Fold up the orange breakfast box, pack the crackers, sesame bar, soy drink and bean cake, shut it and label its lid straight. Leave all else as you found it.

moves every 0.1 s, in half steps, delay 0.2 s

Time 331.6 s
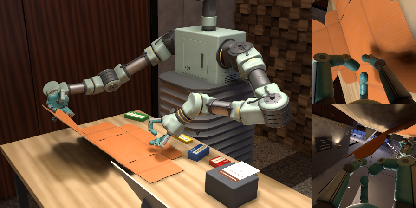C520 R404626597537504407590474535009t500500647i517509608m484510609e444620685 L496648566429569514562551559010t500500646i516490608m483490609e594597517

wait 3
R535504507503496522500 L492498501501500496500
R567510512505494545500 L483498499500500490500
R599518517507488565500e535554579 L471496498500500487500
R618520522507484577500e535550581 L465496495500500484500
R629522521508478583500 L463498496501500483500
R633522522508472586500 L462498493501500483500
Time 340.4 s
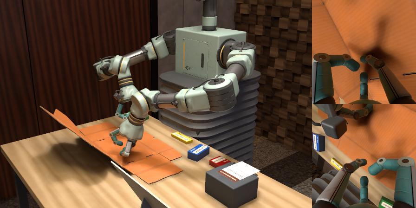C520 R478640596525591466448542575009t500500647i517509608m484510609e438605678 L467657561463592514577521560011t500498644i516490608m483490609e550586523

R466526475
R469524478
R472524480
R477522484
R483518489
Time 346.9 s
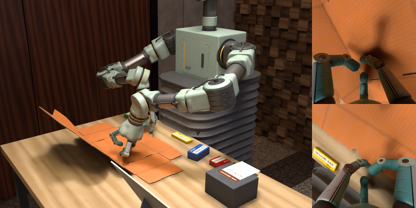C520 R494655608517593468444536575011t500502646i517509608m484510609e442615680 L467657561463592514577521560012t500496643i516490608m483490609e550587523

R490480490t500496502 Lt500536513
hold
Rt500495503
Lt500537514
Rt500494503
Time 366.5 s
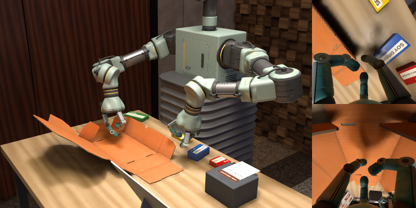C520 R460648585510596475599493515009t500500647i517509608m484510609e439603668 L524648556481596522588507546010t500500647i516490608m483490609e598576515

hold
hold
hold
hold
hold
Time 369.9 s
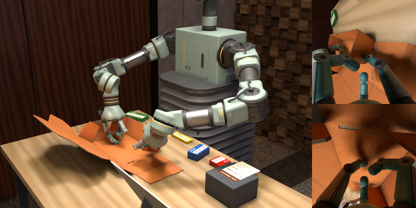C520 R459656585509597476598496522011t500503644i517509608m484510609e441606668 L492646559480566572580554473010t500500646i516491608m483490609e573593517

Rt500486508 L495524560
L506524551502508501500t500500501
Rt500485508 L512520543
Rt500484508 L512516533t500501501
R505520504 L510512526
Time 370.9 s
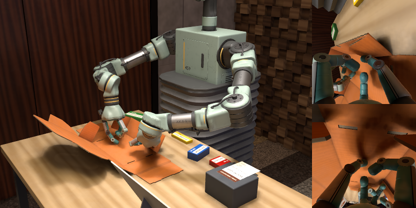C520 R459656585510596476597496522011t500502646i517509608m484510609e441606668 L491653575490565575572557461011t500498646i516491608m483490609e564599520

Rt500481508 L488468442498492499500t500502501
L498464435497482498500
Rt500481508 L510466436497472495500
Rt500480508 L521468445495462493500t500499500
L529472454495458493500t500499499
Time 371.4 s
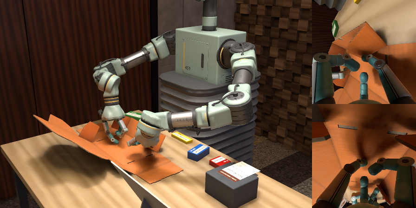C520 R459656585510596476597496522011t500502646i517509608m484510609e441606668 L489649568488566575574556463010t500501647i516491608m483490609e565596519

L541474456497462495500e581466482
L550470453498472496500e582468486
L556452445e573462489
L556438442
L541444456
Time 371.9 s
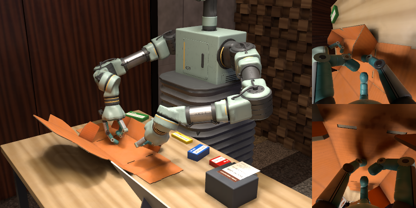C520 R460656585510597476597495522010t500500646i517509608m484510609e441606668 L495644557473568568583552481010t500500646i516491608m483490609e579590516

L524464473
hold
hold
hold
hold
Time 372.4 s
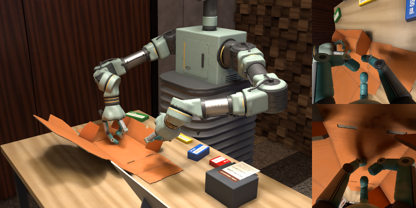C520 R460656585510597476597496522010t500500646i517509608m484510609e441606668 L502635549471568567584552483010t500500646i516491608m483490609e588585515

L469514478493510522500
L440532450485520544500
Rt500482509 L424546419478526559500
L427554399475528564500
L437554386473526563500
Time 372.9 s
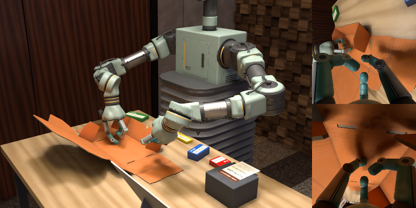C520 R460656585510597476597496522010t500500646i517509608m484510609e441606668 L497638545467567566575561476010t500500646i516491608m483490609e586587515

Rt500481509 L442556380470524560500
Rt500480509 L439556380465522559500e425576530
L431558391460520557500e406580538
L411556419454520555500e399570547
L401552451453516549500
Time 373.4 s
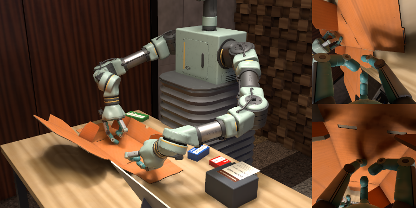C520 R459656585510597476597496522010t500501646i517509608m484510609e441606668 L484648522451562561539578452010t500500646i516491608m483490609e576599518

Rt500480508 L419538476463512534500
R502522504500500500500 L451522491477506520500
hold
hold
hold
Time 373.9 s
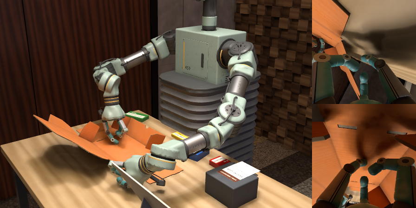C520 R459656585510596476597496522010t500501646i517509608m484510609e441606668 L469656513440561552514571431010t500500646i516491608m483490609e559609525

hold
Rt500480508 L493498525
L491496547501502498500
L501486557503500500500
L517474552504496501500
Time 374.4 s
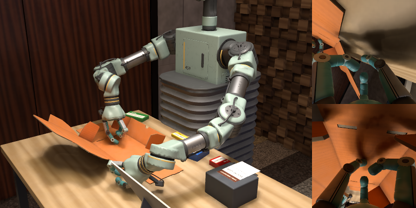C520 R460656585510596475597496522010t500501646i517509608m484510609e441606668 L468656514440561551513571430010t500500646i516491608m483490609e559609526

Rt500480509 L531462548503492502500
L538454546503490502500
L536450551500490500500
R500520503 L529450556500492497500
Rt500481509 L519456566498492493500t500499500
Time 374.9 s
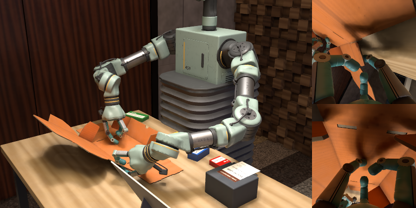C520 R460656585510596475597496522010t500500646i517509608m484510609e441606668 L472651524437560549515572432010t500501647i516491608m483490609e571611523

L507462572498492493500
L495472577496488492500t500498499e509474489
L483480579495486491500t500498499
L473492576493480489500
L464502571493478487500
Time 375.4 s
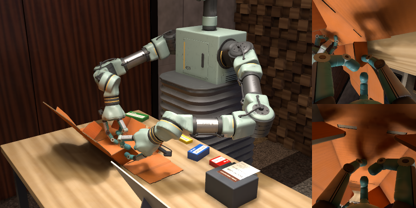C520 R460656585510596475597496522010t500501646i517509608m484510609e441606668 L474644536437564544523569432010t500500647i516491608m483490609e581607520

L456514565493478489500t500499500
L451524555495480491500
L451530543496484492500t500499500
L455534531
L461532517
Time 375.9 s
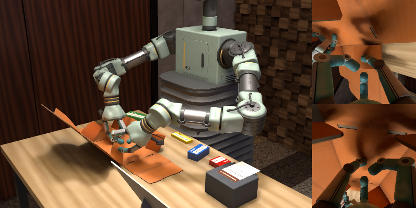C520 R459656585510596475597496522010t500501646i517509608m484510609e441606668 L467646548437570532537564433010t500499646i516491608m483490609e575605520

L467532509498496499500
L476524504t500501501
L485516503t500502501
hold
L500500500
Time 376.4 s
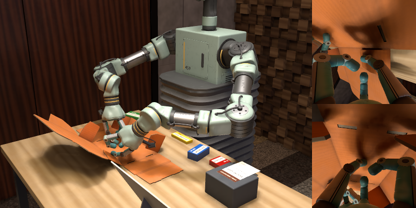C520 R459656585510596475597496522010t500501646i517509608m484510609e441606668 L460652551437572529541563434011t500498646i516491608m483490609e567608523

Rt500480508 L513484500t500502501
L529468495500502500500t500503501
L542454485500504503500
L552450473502510504500
Rt500480509 L549456457505520509500
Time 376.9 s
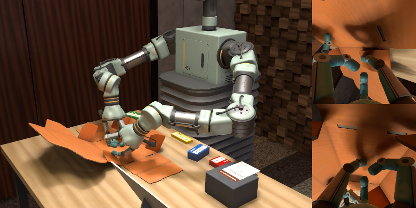C520 R459656585510596475597496522010t500501645i517509608m484510609e441606668 L462650551437572529541563434010t500500647i516491608m483490609e568608522

L544462445509530515500t500499500
L538470433510530516500
Rt500481508 L536470426507522513500
Rt500481509 L538454423505514509500
L540438427
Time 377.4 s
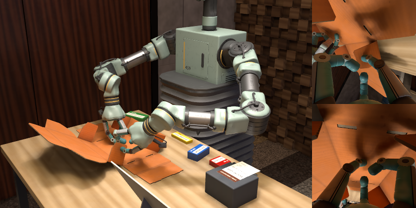C520 R460656585510596475597496522010t500500646i517509608m484510609e441606668 L471642542437566541527568432010t500500647i516491608m483490609e577604520

L532444447
L519464469
hold
hold
hold
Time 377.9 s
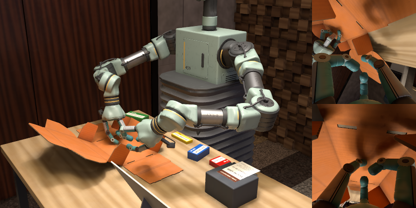C520 R460656585510596475597496522010t500501646i517509608m484510609e441606668 L477634530437563545522570432010t500500647i516491608m483490609e583600518

hold
R502494504 L515504497472510500500
R502468504504500501500 L532510495444520499500
R498440506513496506500 L546516491423532497500
R490418513526492513500t500486505 L552516490413538494500
R473412534539484521500t500507498 L554516490411544490500
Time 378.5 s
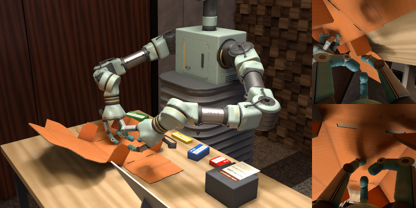C520 R460655585510597476597495522013t500495650i517509608m484510609e440605668 L479635529439568540519562424010t500500647i516491608m483490609e585599517

R454420561548482530500t500514495 L557516489412546486500
R436444584543482532500t500514494 L554518490415548481500
R420468600533486532500t500510495 L554520490419550476500
R413492609522488530500 L553520488422552469500
R412510614513490528500t500503498 L552520490425554463500
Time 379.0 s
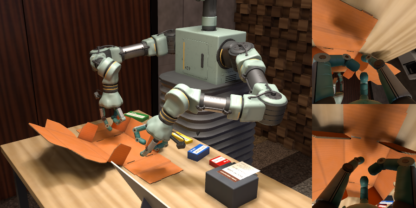C520 R455642591499600497596501529014t500492651i517509608m484510609e438585661 L489639526450585514498514401010t500500647i516491608m483490609e589594516

R418520616509488527500 L552518490428554458500
R421528616506486528500 L553520488431556455500
R427532618509480530500 L553520488436554449500
R432534620512472533500 L553522488438554443500
R447530614521458537500e492476571 L551522487442554438500
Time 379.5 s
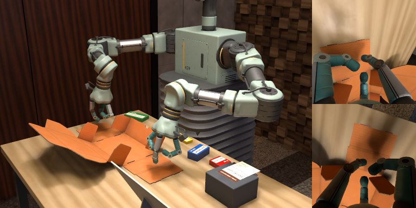C520 R436643614477597509590517539009t500500647i517509608m484510609e433578677 L501644523471593479457467416010t500500647i516491608m483490609e585591516

R463526604527448540500e499454543 L548520487447550438500
R481516572523458532500e499450517 L536514490463536453500
R492506542515474520500e502470501
Re501484496 L511500499492508488500
hold
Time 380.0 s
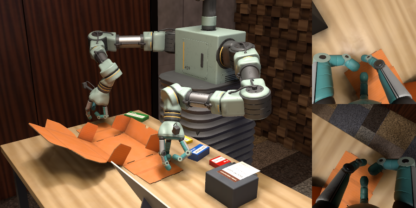C520 R425648633455588511573530561009t500500647i517509608m484510609e431572690 L510648519492588452422465449010t500500647i516491608m483490609e577590516

hold
L500498503
R503502502 L500500503
R502514501 L502512504
R503528500 L502526504
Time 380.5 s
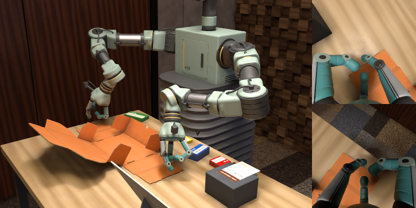C520 R425649637449585511567531568009t500500647i517509608m484510609e432570690 L512649519496585448416469456010t500500647i516491608m483490609e576590516

R501538498 L502538507
R501542498 L502542507
R505532494500498500500 L498534512
R512522489 L493524515
R515510484 L488510521
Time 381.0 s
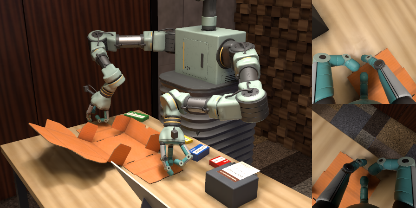C520 R425653637449585511567531568009t500500647i517509608m484510609e431574689 L512653519496585448416469455010t500500647i516491608m483490609e575593517

R518504481 L487504523
R512502484 L489502520
R507502491498500499500
R502502497491500493500 L498502506511498506500
R503500500481500485500 L501502506520500513500
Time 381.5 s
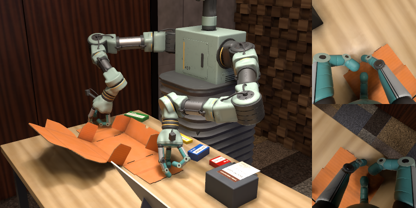C520 R427657634449585511566531568009t500500646i517509608m484510609e432576685 L510657522496585447416468456010t500500647i516491608m483490609e572595518

R502500501473500479500t500499501 L502502504529500521500t500501500
R502500501469498475500 L502502504534502525500
R502500501464498474500 L502500504536502526500
R502500501463498473500 L502500504537502527500
R502500501463498473500 L499500504537502527500
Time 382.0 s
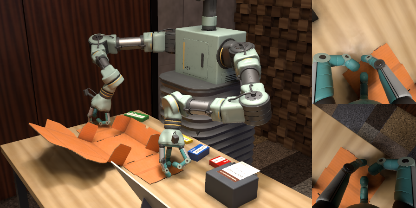C520 R427657634456590502570533564010t500501646i517509608m484510609e431578695 L510657522489590457419467451010t500500646i516491608m483490609e579595517

R503498500464498474500 L499500504537500527500
R503496500466498475500t500498501 L499498504533502526500
R504492498469498478500 L499494507530502524500
R505486497477498484500 L498486509522502517500
R507480495485498490500t500499501 L496480512516500512500
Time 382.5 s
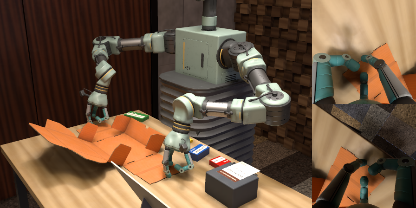C520 R426657634472594481575534556010t500500646i517509608m484510609e434583713 L511657521474594478425466443010t500500646i516491608m483490609e594595517

R508474493491498493500 L494474513
R510470490 L493470515508502506500t500500501
R513464487494498495500 L491464518508502506500
R514462486491496495500 L488460521509502507500
R514468486 L487468523
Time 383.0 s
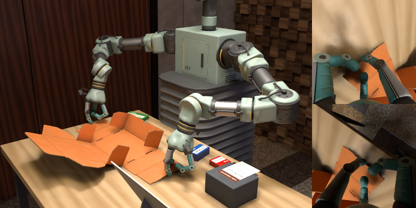C520 R426654635479594472578534553010t500499647i517509608m484510609e436584720 L511654521467593487428466440010t500500647i516491608m483490609e600594517

Rt500501500 L493480512
R503490500498500499500
Rt500501499 Lt500500499
hold
hold
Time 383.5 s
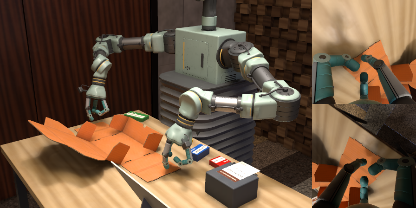C520 R428649632481593468578534553009t500500647i517509608m484510608e436582721 L509649524464593491428466439010t500500647i516491608m483490609e600592517

hold
hold
hold
L503496500
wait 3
R498500506510500510500 L503500502486500492500
R493502509522500520500 L503504502475500483500
R489504514533500529500 L503506502465500477500
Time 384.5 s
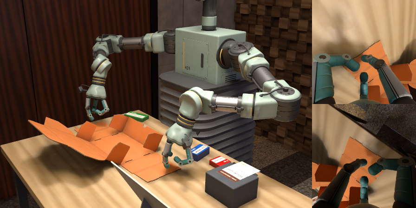C520 R428649632481593468578534552009t500500647i517509608m484510608e436582721 L509649523464593491428466439010t500500646i516491608m483490609e600592517

R486504514538500533500 L501506498460500473500
R485506516541500532500 L501504498458498472500
R485504516541500532500e483466412 L503504500458498469500
R486506517542500531500 L503504500459498468500
R488508516540500530500 L503508500461498469500
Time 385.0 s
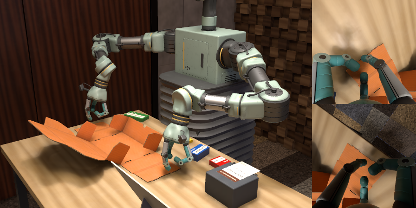C520 R425650635468593484573535558009t500500647i517509608m484510608e433579711 L510651523476593474424465445010t500500646i516491608m483490609e590592516

R490514513533500523500 L501514498467500474500
R494522508523500516500 L500522500477500481500
R496530505514500508500 L500530503486500489500
R502536501 L499534504
R503528500 L499528504
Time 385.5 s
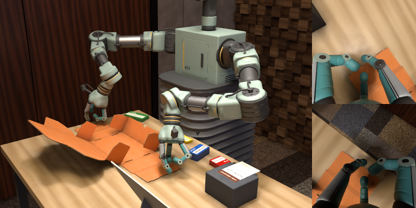C520 R422653638450586508566532568009t500500647i517509608m484510608e431575696 L511653522495586450417468454010t500500646i516491608m483490609e575593517

R505516497 L498516506500500500500
R509508495498500499500 L496508512502500501500
R513508487498500496500t500499501 L492508517506500502500
R515508484497500495500 L488508521t500500501
R517508482497500495500 L487508523508500503500
